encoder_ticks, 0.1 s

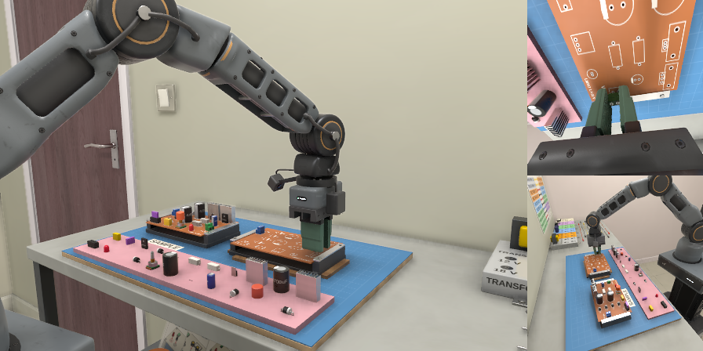R joints 30 41 82 0 57 -109, 525 -265 67, 0 0 -100, 98 -18 0, 14. Torso joints 493. Base. Camera -141 -496 306, 88 44 -17, 44 -90 -1
2385,2517,2979,2046,2696,806,14,493,0,0,2048

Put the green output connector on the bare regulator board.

2384,2521,2978,2046,2692,808,0,493,0,0,2048
